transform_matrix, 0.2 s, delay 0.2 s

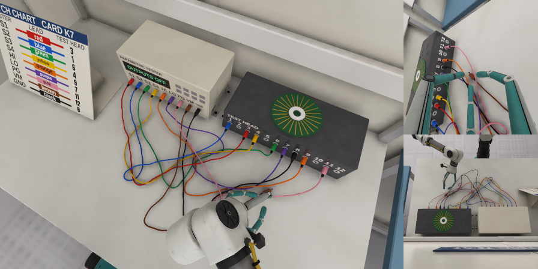R 570 -379 72, 61 -41 -68, -57 37 -73, 34, tips 0 -24 199, 20 11 199, -21 11 199. Base. Camera 386 -288 724, 40 21 -89, 47 -88 0
matrix: -0.552 -0.569 0.610 0.570 -0.834 0.374 -0.406 -0.379 0.003 -0.733 -0.680 0.072; gripper: 0.034; thumb: 0.000 -0.024 0.199; index: 0.020 0.011 0.199; middle: -0.021 0.011 0.199
base: 0.000 0.000 0.000

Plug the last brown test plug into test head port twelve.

matrix: -0.559 -0.567 0.605 0.582 -0.829 0.376 -0.414 -0.385 0.007 -0.733 -0.680 0.054; thumb: 0.000 -0.023 0.199; index: 0.020 0.012 0.199; middle: -0.021 0.012 0.199
